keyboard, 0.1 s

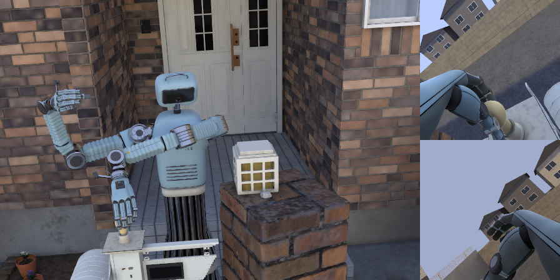R -513 385 1637, 100 3 7, 7 -32 -95, 108, tips 16 23 126, 25 155 127, 7 155 127, -11 156 122, -28 156 103. L -379 826 1432, 1 100 0, -26 1 97, 54, tips 16 -51 128, 25 -121 128, 7 -121 128, -11 -119 123, -28 -123 106. Camera 2122, -2 34 94, 100 6 0

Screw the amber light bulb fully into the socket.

L> x18 thumb 0 -6 -1 index -1 3 -1 middle 0 2 0
